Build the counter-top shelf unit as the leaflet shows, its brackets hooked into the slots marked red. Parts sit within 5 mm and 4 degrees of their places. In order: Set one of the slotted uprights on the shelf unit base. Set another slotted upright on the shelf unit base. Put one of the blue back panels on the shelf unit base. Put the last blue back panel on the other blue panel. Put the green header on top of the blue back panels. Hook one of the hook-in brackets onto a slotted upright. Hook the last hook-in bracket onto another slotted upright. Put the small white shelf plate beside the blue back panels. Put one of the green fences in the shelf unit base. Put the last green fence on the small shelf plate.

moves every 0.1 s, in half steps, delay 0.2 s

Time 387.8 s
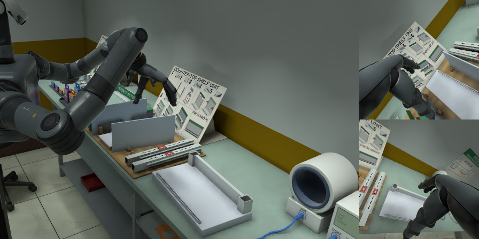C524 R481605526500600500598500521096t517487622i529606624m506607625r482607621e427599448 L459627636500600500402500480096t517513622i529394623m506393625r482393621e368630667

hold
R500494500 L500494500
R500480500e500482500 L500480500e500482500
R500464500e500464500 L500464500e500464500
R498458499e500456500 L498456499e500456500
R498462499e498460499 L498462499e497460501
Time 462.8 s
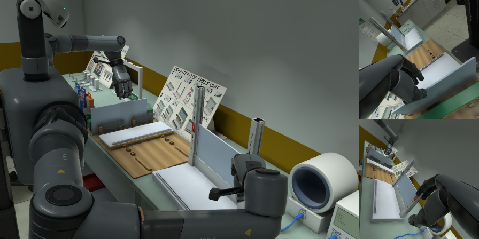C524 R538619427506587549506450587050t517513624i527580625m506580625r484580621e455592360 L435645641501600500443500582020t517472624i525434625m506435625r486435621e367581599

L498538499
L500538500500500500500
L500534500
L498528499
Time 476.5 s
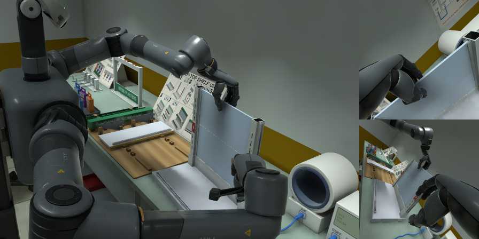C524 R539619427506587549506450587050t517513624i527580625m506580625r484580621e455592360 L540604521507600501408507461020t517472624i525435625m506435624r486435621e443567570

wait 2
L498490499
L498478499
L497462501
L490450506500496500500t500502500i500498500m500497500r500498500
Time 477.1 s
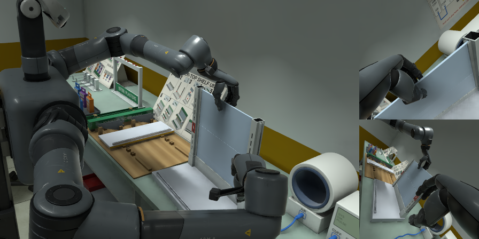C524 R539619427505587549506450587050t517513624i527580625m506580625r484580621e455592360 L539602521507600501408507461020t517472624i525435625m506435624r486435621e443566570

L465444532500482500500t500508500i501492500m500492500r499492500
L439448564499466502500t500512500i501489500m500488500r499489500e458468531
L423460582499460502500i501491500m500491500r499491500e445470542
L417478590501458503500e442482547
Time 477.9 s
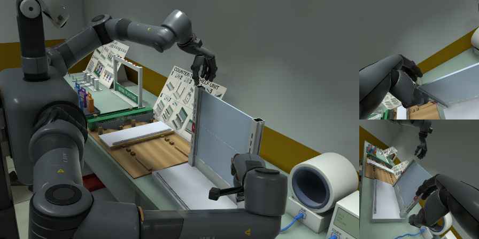C524 R538619427505587549506450587050t517513624i527580625m506580625r484580621e455592360 L517589545506600503431506428044t517483624i526423625m506423625r485423621e424559584

L422538593501464503500
L423544591501466503500
L425548591498468503500
L428552590499468502500
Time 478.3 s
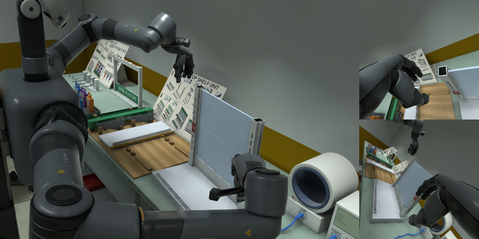C524 R538619427505587549506450587050t517513624i527580625m506580625r484580621e455592360 L500595566504600504454505412044t517483624i526423625m506423625r485423621e408562593

L429556588499470502500e426518519
L430558587499470502500e427514513
L431560585499472502500e432518509
L434562584501472503500e433520507
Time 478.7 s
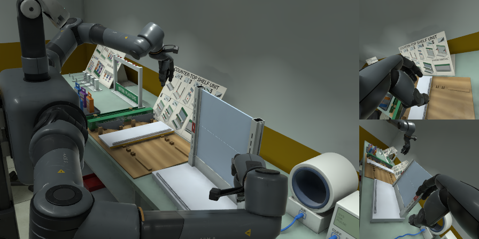C524 R539619427505587549506450587050t517513624i527580625m506580625r484580621e455592360 L485607586503600503475503403044t517483624i526423625m506423625r485423621e391566598

L434564584501472503500e441518502
L435566582500474500500e444512497
L437566583500474500500
L437566583500472500500
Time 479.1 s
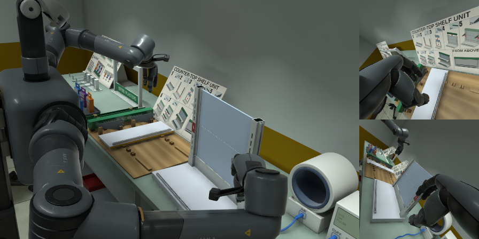C524 R539619427505587549506450587050t517513624i527580625m506580625r484580621e455592360 L469623607501600502499502400044t517483624i526423625m506423625r485423621e378570599

L437568583500470500500
L437568583500470500500
L438570582500470500500
L441570581500470500500
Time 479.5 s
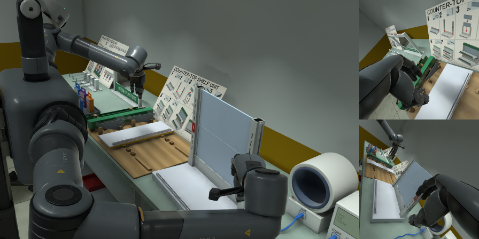C524 R538619427506587549506450587050t517513624i527580625m506580625r484580621e455592360 L457636623501600502518502402044t517483624i526423625m506423625r485423621e370573598

L439570583500470500500
L441568581500470500500
L447560571500470500500
L457550561500474500500
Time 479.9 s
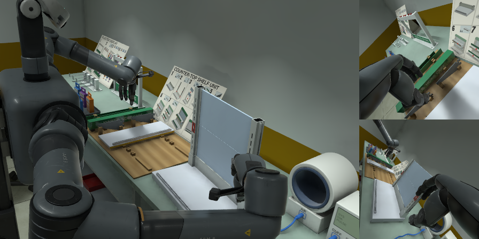C524 R538619427506587549506450587050t517513624i527580625m506580625r484580621e455592360 L442653644500600501543501410044t517483624i526423625m506423625r485423621e368577599

L470536543501482498500e511508504
L479524527501488498500e508502502
L492510514
hold
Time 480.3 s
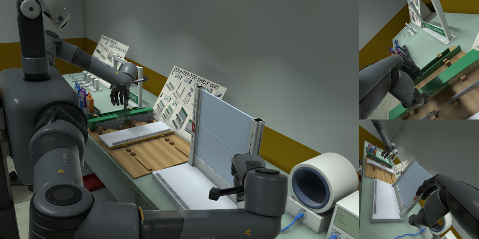C524 R539619427506587549506450587050t517513624i527580625m506580625r484580621e455592360 L435662653501600501555500417044t517483624i526423625m506423625r485423621e370579600

hold
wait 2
L499506497
L500514496499498502500
L502526497
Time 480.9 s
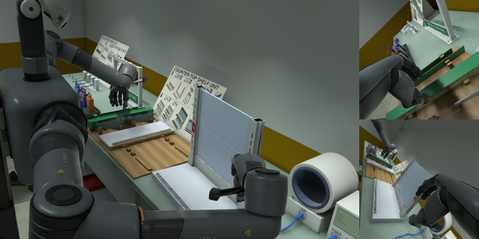C524 R538619427506587549506450587050t517513624i527580625m506580625r484580621e455592360 L435663655501600501556500417044t517483624i526423625m506423625r485423621e371579600

L502534497501500503500
L502538497
L501540498t500495500i500503500m500503500r500503500
L500534500t500490500i499508500m500508500r501509500
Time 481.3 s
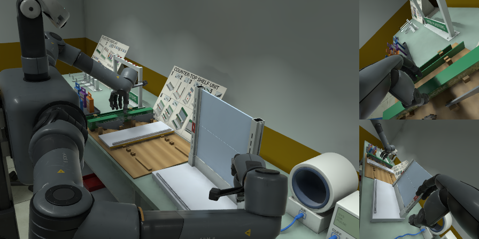C524 R539619427506587549506450587050t517513624i527580625m506580625r484580621e455592360 L435670654499600501557501418044t517483624i526423625m506423625r485423621e373582601

L500524500t500487500i499512500m500512500r501512500
L498514499t500496500i499506500m500505500r501506500
Lt500491498i500504499m500501499r500502499
Lt502477493i499510497m500503498r500504499
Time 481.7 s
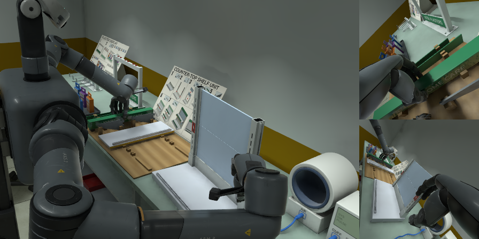C524 R538619427506587549506450587050t517513624i527580625m506580625r484580621e455592360 L435675654499600501557501418029t517476624i526431625m506431625r485431622e375584601

Lt504465486i499517494m500508497r500505498
L500502500
Lt504466486i498520493m500511496
Lm500511497
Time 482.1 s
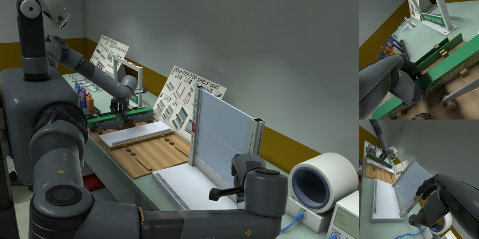C524 R538619427506587549506450587050t517513624i527580625m506580625r484580621e455592360 L435675653499600501557501418026t517473623i526431624m506431624r485431621e375584601

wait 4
L500492500
L500482500
L502464501
L503448499
L511430490500502500500
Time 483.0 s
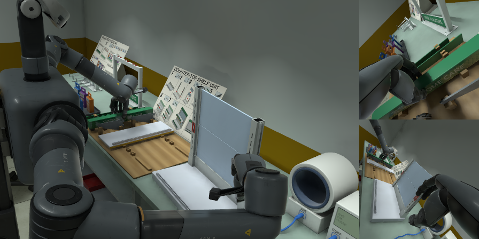C524 R539619427505587549506450587050t517513624i527580625m506580625r484580621e455592360 L435672654499600501557501418026t517473623i526431624m506431624r485431621e374583601

L523418477500504500500
L539412458500508500500
L557410443500514500500e505474496
L565410434499516502500e517476499
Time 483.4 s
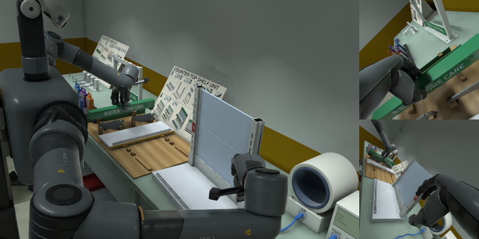C524 R538619427506587549506450587050t517513624i527580625m506580625r484580621e455592360 L440655648500600501554501416026t517473623i526431624m506431624r485431621e371578600

L566412432499516502500
L566414432498516499500
L566414432498518499500
L567414430499520502500
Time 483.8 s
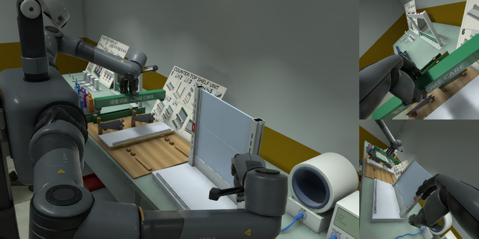C524 R539619427505587549506450587050t517513624i527580625m506580625r484580621e455592360 L452638636499600501545501411026t517473623i526431624m506431624r485431621e374573599

L566416428499520502500
L567418426500522500500e548478498
L567418426500522500500e551474496
L567420426498524499500e555476493
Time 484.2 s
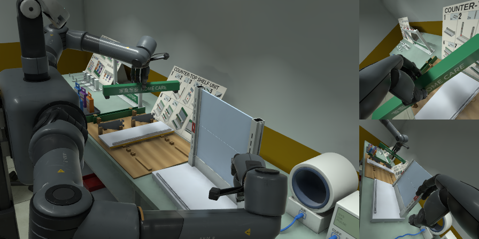C524 R539619427506587549506450587050t517513624i527580625m506580625r484580621e455592360 L468617618499600501529501404026t517473623i526431624m506431624r485431621e383570599

L565424425497526501500
L566426423499528502500e557464482
L568428420500530500500e554444472
L568430417498532499500e550442467
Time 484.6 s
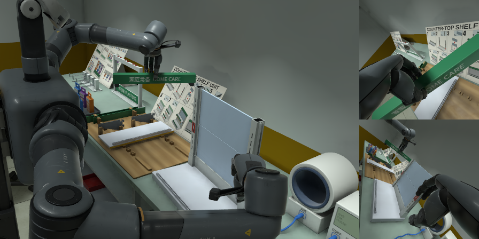C524 R539619427506587549506450587050t517513624i527580625m506580625r484580621e455592360 L482601601499600501510501400026t517473623i526431624m506431624r485431621e396564597

L567432414498534499500e549448464
L568438412501538498500e552458463
L568444412501540498500e554470464
L570450409498540499500e556480464
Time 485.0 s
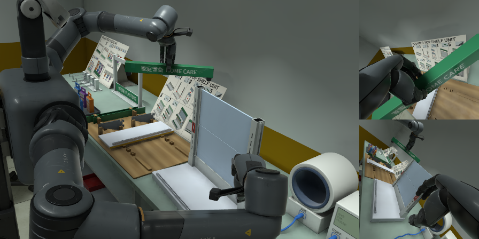C524 R539619427506587549506450587050t517513624i527580625m506580625r484580621e455592360 L495588584499600501487501401026t517473623i526431624m506431624r485431621e408552589

L570458405498540499500e558484460
L571466400500544500500e558486457
L571474400501546498500e556492456
L572484398499546497500e554498455
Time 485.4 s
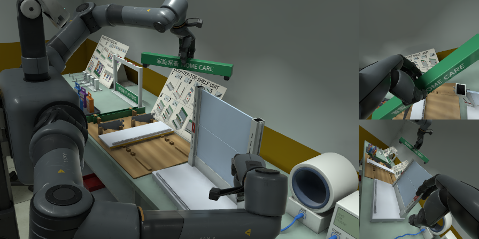C524 R539619427506587549506450587050t517513624i527580625m506580625r484580621e455592360 L512577561498600501453500412026t517473623i526431624m506431624r485431621e421548579

L572496398498546499500e555502454
L572508398498544499500
L568518401499542497500
L561526413499534497500
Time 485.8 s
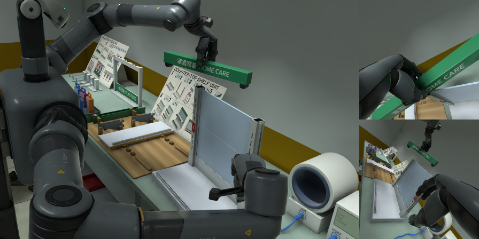C524 R539619427506587549506450587050t517513624i527580625m506580625r484580621e455592360 L528576538499600501426500433026t517473623i526431624m506431624r485431621e433548568

L549526429499526497500
L534522450499518497500
L523514469498512499500
L510506487498506499500
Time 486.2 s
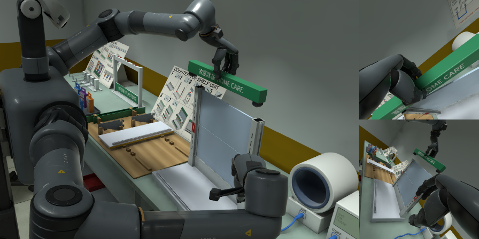C524 R539620427506587549506450587050t517513624i527580625m506580625r484580621e455592360 L539581521499600502413500450026t517473623i526431624m506431624r485431621e443552559

L501502498
hold
hold
L498504503501500498500
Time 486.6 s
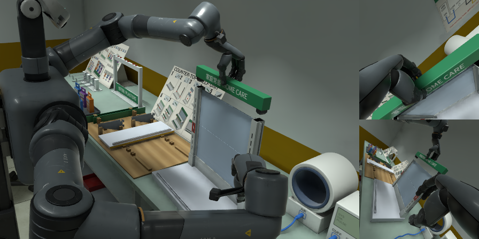C524 R539619427506587549506450587050t517513624i527580625m506580625r484580621e455592360 L540582519500600501412500453026t517473623i526431624m506431624r485431621e444553558

L496510507501502498500
L494514506499502497500
L494516506
L497514505
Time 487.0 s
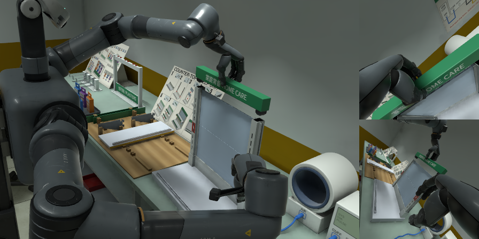C524 R539620427505587549506450587050t517513624i527580625m506580625r484580621e455592360 L540584520501600501412502453026t517473623i526431624m506431624r485431621e443554561

L499510502
hold
hold
hold
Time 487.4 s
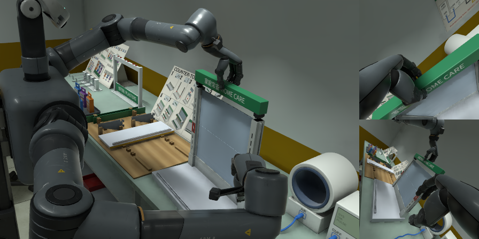C524 R539620427505587549506450587050t517513624i527580625m506580625r484580621e455592360 L539587521501600501412502453026t517473623i526431624m506431624r485431621e443555562

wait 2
L498500499
L499504497502500501500
L500508500
L500508500
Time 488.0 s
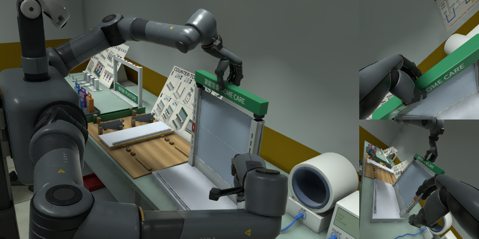C524 R539619427505587549506450587050t517513624i527580625m506580625r484580621e455592360 L539587521501600502412502453026t517473623i526431624m506431624r485431621e443555562

L498510499
L498510499
L499510502
L499508502
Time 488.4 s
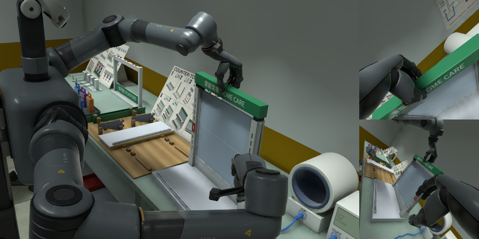C524 R539620427505587549506450587050t517513624i527580625m506580625r484580621e455592360 L539589520501600502412502453026t517473623i526431624m506431624r485431621e443556562

L498508499
L498508499
hold
hold
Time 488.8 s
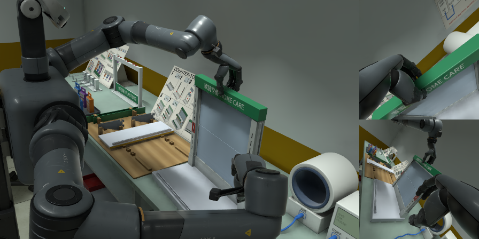C524 R539620427505587549506450587050t517513624i527580625m506580625r484580621e455592360 L539592520501600502412502453026t517473623i526431624m506431624r485431621e443557563

L499502502t503479494i499512497m500507498r500503500
Lt500496500i500502500m500501500r500501500
Lt500501500i500499500m500499500r500499500
Lt500501500i500498500m500498500r500498500
L500504500t500501500i500498500m500498500r500498500
Lt500502500i500498500m500498500r500497500
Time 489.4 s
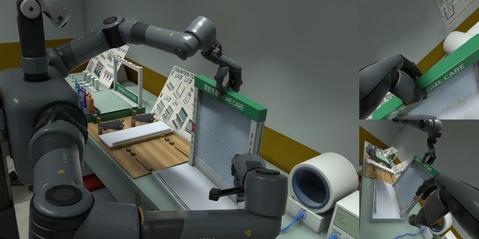C524 R538619427506587549506450587050t517513624i527580625m506580625r484580621e455592360 L539592521501600502412502453030t517476624i526429625m506429625r485429621e443557563

Lt500509500i501493500m500493500r499493500
hold
Lt500506500i500496500m500497500r500497500
Li500501500
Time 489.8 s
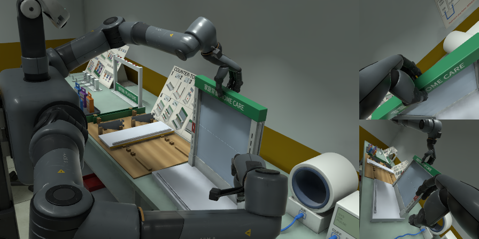C524 R539619427506587549506450587050t517513624i527580625m506580625r484580621e455592360 L539592521501600502412502453040t517480624i526424625m506425625r485424621e443557563

Li500501500
hold
Lt500499500
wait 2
L500490500
L500478500
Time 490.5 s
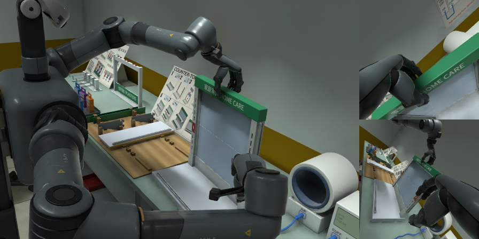C524 R539619427506587549506450587050t517513624i527580625m506580625r484580621e455592360 L539592521501600502412502453044t517484624i526423625m506423625r485423621e443557563

L497462501500502500500
L488450505502506501500t500497500i500503500m500503500r500503500
L457448526506518501500t500491500i499509500m500509500r501509500e462476533
L422456549510532503500t500488500i499512500m500512500r501512500e432480571
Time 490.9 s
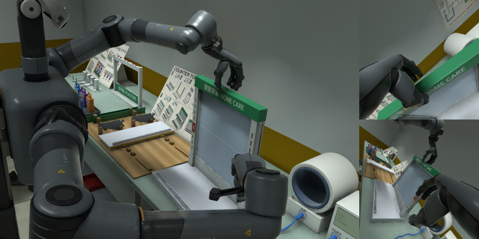C524 R539620427505587549506450587050t517513624i527580625m506580625r484580621e455592360 L537583521500600503410502457041t517482624i526425625m506425625r485425621e442555562

L401472565511538504500t500492500i499508500m500508500r501508500e415494589
L396488573511540504500t500491498i500505499m500503499r501506500e406506588
R499500502 L400504575513542505500t499500500i500503500m500502500r500502500e397516583
L403516573514540504500t500499499i500502499r500502500e391524575
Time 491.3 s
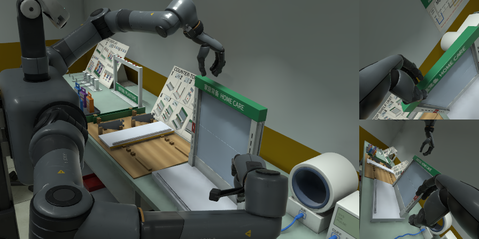C524 R538619427505587549506450587050t517513624i527580625m506580625r484580621e455592360 L519578534501599511402503480021t517472624i525435625m506434625r486435621e425553580

L406528572512538503500t501487496i499509497m500505498e383530564
L407536575512538503500t500499500i500501500m500502500e377532551
L409546579511536502500t500496499i500502500m500502499e372532536
L412554578511534502500t501489496i500506498m500504499e368530519
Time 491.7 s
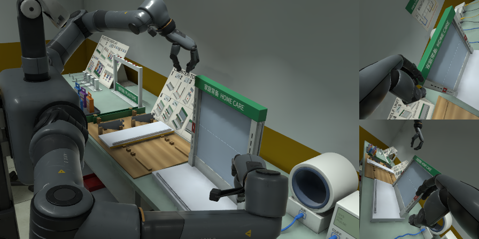C524 R539620427505587550506450586050t517513624i527580625m506580625r484580621e455592360 L499583551505598520401503510008t517464621i525441623m506438623r486437621e400559594

L416560576509532501500t500501500i500499500m500500501e366526502
L420562573510530499500t501495499i500502500m500502500e367518484
L421564572510528499500t499510504i501494502m500497501
L422568570508528498500
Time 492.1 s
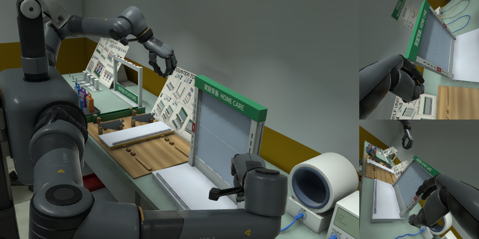C524 R539620427505587549506450587050t517513624i527580625m506580625r484580621e455592360 L481596568512596526406502535006t517462621i525441623m506439624r486437621e370565596

L424572569508526498500
L426574570508524498500i500498501
L429576569505524499500
L429578569505522499500
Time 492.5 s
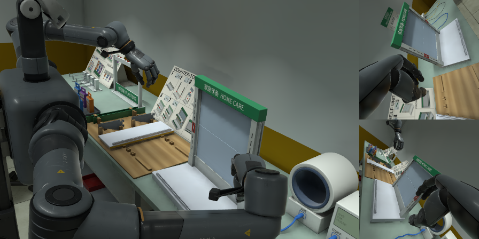C524 R538619427505587549506450587050t517513624i527580625m506580625r484580621e455592360 L465611584520594529415502553015t517469624i525437624m506437624r486437621e347565585

L428578567506522497500
L426580566506520497500
L427580564506520497500
L428582562505520499500
